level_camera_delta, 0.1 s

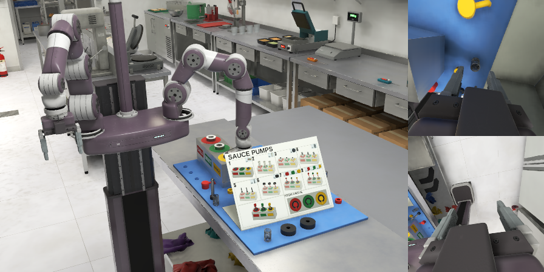R -474 578 1348, 0 100 0, -92 0 -40, 94. L 135 927 1793, 0 100 0, 39 0 -92, 56. Base. Camera 1023, -2 37 93, 100 4 0

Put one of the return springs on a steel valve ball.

R500500500 L500503500 B500500500
